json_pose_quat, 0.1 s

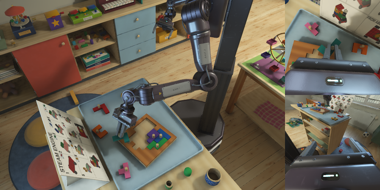R 361 -205 127, 4 95 -30, 97 3 23, 110. L 293 657 107, 14 51 -85, 96 -28 0, 12. Base. Camera -67 1155 1036, 28 -61 -74, -93 -36 -5
{"right": {"position": [0.361, -0.205, 0.127], "rotation": [0.354, -0.509, -0.624, -0.476], "gripper": 0.110}, "left": {"position": [0.293, 0.657, 0.107], "rotation": [0.168, -0.768, -0.577, -0.220], "gripper": 0.012}, "base": [0.000, 0.000, 0.000]}

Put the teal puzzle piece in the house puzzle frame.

{"right": {"position": [0.361, -0.206, 0.127], "rotation": [0.353, -0.509, -0.624, -0.476]}, "left": {"position": [0.276, 0.611, 0.108], "rotation": [0.186, -0.718, -0.639, -0.204], "gripper": 0.000}}
